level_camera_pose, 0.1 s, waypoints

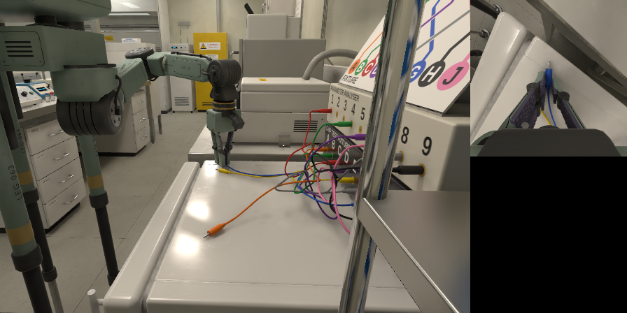R -34 286 787, -2 100 4, 84 0 55, 10. Base. Camera 309, 0 33 94, 100 0 0
R491572447498600504584500555010 B500500500

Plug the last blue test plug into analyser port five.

R495564442498600504584500555000
